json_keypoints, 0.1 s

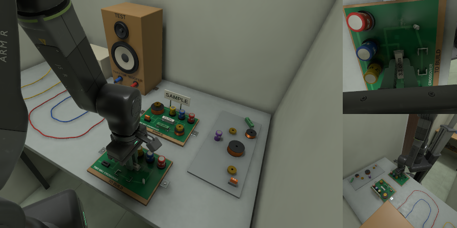R 322 151 829, 1 0 -100, -85 -53 0, 11. Base. Camera 243 -175 1310, 40 64 -66, 87 -50 5
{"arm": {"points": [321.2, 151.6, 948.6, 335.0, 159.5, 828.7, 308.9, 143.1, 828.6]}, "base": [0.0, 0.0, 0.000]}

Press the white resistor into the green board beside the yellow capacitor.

{"arm": {"points": [321.0, 151.7, 949.1, 340.8, 163.6, 829.1, 302.1, 139.2, 829.1]}, "base": [0.0, 0.0, -0.001]}
